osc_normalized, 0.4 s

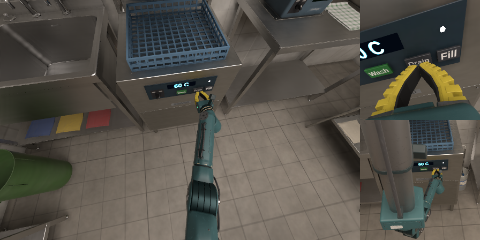R 662 -197 741, 97 0 -25, 0 -100 0, 0. Base. Camera 259 -10 1328, 40 -7 -92, -17 -98 0

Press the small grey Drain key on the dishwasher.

[0.161, 0.002, -0.023, 0.000, 0.000, 0.000, 1.00, 0.000, 0.000, 0.000]
